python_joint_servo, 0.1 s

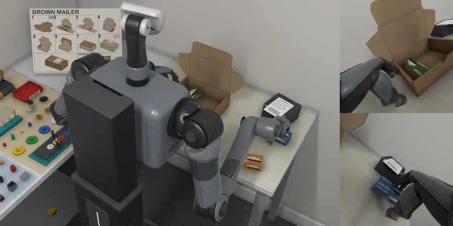R joints -9 15 -5 120 4 -57 12, 537 -293 844, 27 -1 -96, 96 -1 27, 62, tips 17 7 124, 27 86 124, 6 85 125, -13 40 67. L joints -11 32 -12 129 26 -61 26, 492 211 858, 10 -27 -96, -99 10 -13, 62, tips 17 -8 124, 27 -86 125, 6 -86 125, -13 -40 67. Torso joints 649. Base. Camera -690 -660 2035, 60 44 -67, 61 -80 2
right.servo_j([-0.165, 0.260, -0.092, 2.091, 0.078, -0.992, 0.201])
right.gripper.move(0.062)
right.move_thumb(0.017, 0.007, 0.124)
right.move_index(0.027, 0.086, 0.124)
right.move_middle(0.006, 0.085, 0.125)
right.move_ring(-0.013, 0.040, 0.067)
left.servo_j([-0.194, 0.562, -0.217, 2.257, 0.453, -1.059, 0.448])
left.gripper.move(0.062)
left.move_thumb(0.017, -0.008, 0.124)
left.move_index(0.027, -0.086, 0.125)
left.move_middle(0.006, -0.086, 0.125)
left.move_ring(-0.013, -0.040, 0.067)
torso.move(0.649)
base.move(0.000, 0.000, 0.000)

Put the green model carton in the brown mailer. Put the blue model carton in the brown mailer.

right.servo_j([-0.103, 0.267, -0.140, 2.053, -0.087, -1.068, 0.215])
right.gripper.move(0.059)
right.move_thumb(0.017, 0.008, 0.123)
right.move_index(0.027, 0.085, 0.124)
right.move_middle(0.006, 0.085, 0.124)
right.move_ring(-0.013, 0.040, 0.066)
left.servo_j([-0.193, 0.562, -0.216, 2.256, 0.455, -1.058, 0.447])
left.move_thumb(0.017, -0.007, 0.124)
left.move_middle(0.006, -0.087, 0.125)
